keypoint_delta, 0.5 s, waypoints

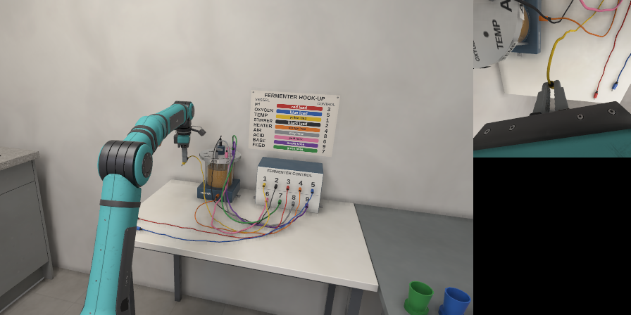R -221 429 1323, 1 100 6, 7 6 -100, 10. Camera 652, 1 30 95, 100 -4 0

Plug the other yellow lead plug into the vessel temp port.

R514448567624464491625461511
